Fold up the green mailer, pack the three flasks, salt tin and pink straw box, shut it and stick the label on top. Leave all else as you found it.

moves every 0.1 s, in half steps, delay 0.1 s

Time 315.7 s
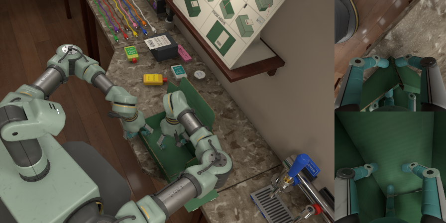C551 R521769429501600502405500531054t500466642i526515641m464521644e547704362 L489768438519596519477485596020t500520631i512495631m484485630e424705470

R500484494t500518488i480488482m531482483
R498466499t500512487i486492481m516490475
R497468497t500508488i492497489m508496482 Lt500493495i498501499
Rt500478506i501503507m502501504 Li501500501m503509497
Rt500483506i503503509m498504508
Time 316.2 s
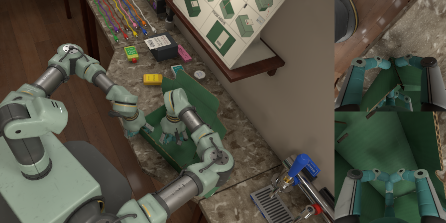C551 R521766428500600500405500531000t500489625i506502623m493502624e547703362 L489768439519596520476485596019t500521631i508497629m480489632e424705470

Rt500493506i503503508m498504507
Rt500501501i498500503m503500502 Li496500497
Rt500497500i496498501 L500498497500500500500
Rt500497500
Rt500507500i496498499m503498499
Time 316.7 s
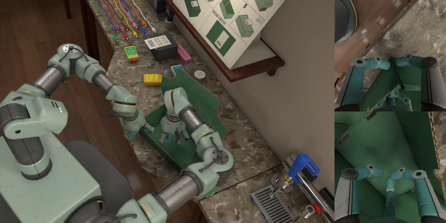C551 R521766428500600500405500531011t500475633i507503634m494504634e547702362 L489768439519596520476485596019t500521631i508496628m480489632e424705470

Rt500498500 Li499501499
Rt500498500
Rt500503500 Li499502499m505507497
R498494496 Lt500494495i501501500m503506498
R498488496t500496500 Lt500495497i502500501m502504499
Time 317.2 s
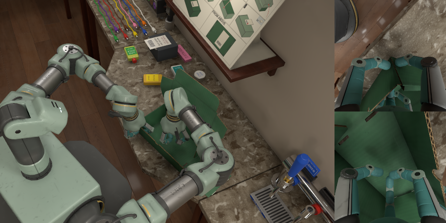C551 R521766428500600500405500531008t500477633i506502634m493503634e547702363 L489768439519596519476485596019t500521631i508496628m480489632e424705470

R500480497t500501500
R498474499t500508500 Li500499500m503505498
R492470509504504501500t500509500 Lt500498498i502497501m501502499
R486466517507508504500t500508500
R481466526512510505500t500506500 Lm501502500
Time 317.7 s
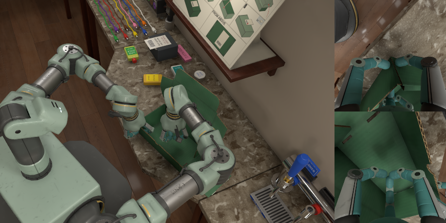C551 R521762429500600501405499532004t500484633i506502634m493503634e547700363 L489768439519596519476486596021t500521631i509495629m479488632e424705470

R478466529512512505500t500506500
R477466533512512505500t500506500
R477468533513512506500t500506499 Lt500495498i498501500m503503500
R478470536513512506500
R479472534513512506500t500503497i494498496m506497496
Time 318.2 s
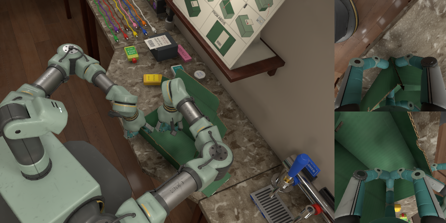C551 R517755436497600509408493539000t500491634i506503634m493503634e546699365 L489768439519596519476485596022t500521631i510494630m479488632e424705470

R480474536513512506500i494497496 Lm504504499
R483474533512512505500 Lt500495497i498502498m505504497
R484476528512512505500t500503498 Lt500494497i497502498m507505497
R482478527510510506500 Lt500493496i496502497m508505496
R485482524509508505500 L500498497t500495497i499501499m506504497
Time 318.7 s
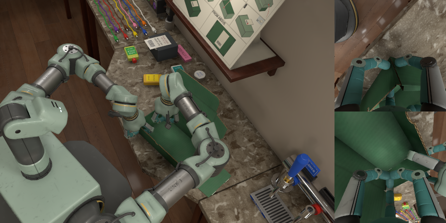C551 R513751443494598518412487546000t500491633i506502634m493503634e543699367 L489768439519596519476485596019t500520631i508495629m480488632e424705470

R486488522507506504500 Lt500494497i498502499m507505497
R488490521506506502500 Li497503498m508505496
R487494518506506502500 Lt500493496
R489498517 Li496504497m509505495
R491502514
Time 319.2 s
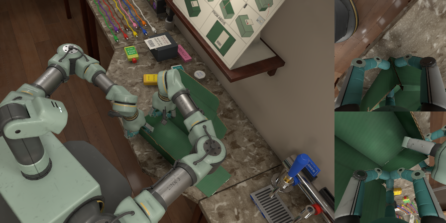C551 R510749448493597522415482549000t500491633i506502634m493503634e541699370 L489768439519596519476485596018t500519631i508495629m480488633e424704470

R493506512
R494506508
R495504503
hold
Li497505497
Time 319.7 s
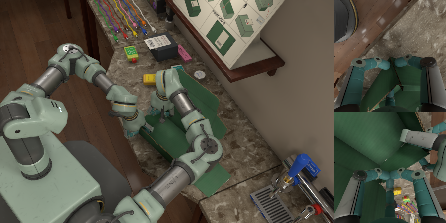C551 R509750450492597523415482549000t500491633i506502634m493503634e539700372 L489768439519596519476485596018t500519631i508495629m481488632e424704470

hold
R500498497
hold
Li497505497m509504495
hold
R500496494
R500494494
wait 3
